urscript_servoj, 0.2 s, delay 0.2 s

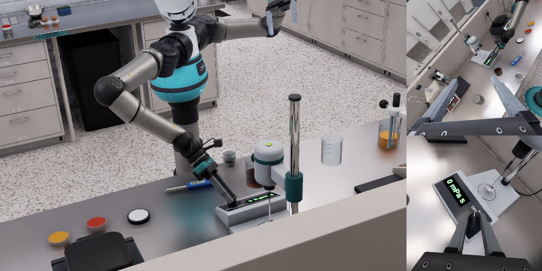R joints 66 100 -114 125 -5 -34 -102, 329 -411 72, 70 -14 -70, 6 -97 25, 27. L joints 74 46 -24 116 -74 88 -30, 367 65 473, 27 -78 -56, -91 -2 -42, 80. Torso joints 393. Camera 829 -1704 980, -36 82 -45, 92 38 -7
servoj([1.1540, 1.7441, -1.9856, 2.1824, -0.0851, -0.5948, -1.7863]) # right
rq_move(170) # right
servoj([1.2859, 0.7977, -0.4127, 2.0193, -1.2896, 1.5304, -0.5229]) # left
rq_move(0) # left
set_torso([0.393])

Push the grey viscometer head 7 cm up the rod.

servoj([1.1445, 1.7770, -1.9549, 2.2180, -0.0448, -0.5976, -1.8298]) # right
rq_move(160) # right
servoj([1.2857, 0.7987, -0.4117, 2.0205, -1.2886, 1.5304, -0.5224]) # left
